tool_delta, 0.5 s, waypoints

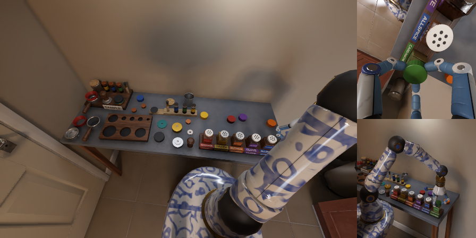R 510 606 308, -1 100 -5, 12 5 99, 40, tips 0 -31 135, 24 12 132, -23 12 132. Base. Camera 1519, 0 81 58, 100 0 0

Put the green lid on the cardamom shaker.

R501500500500500500506t500497500i502501500m497501500
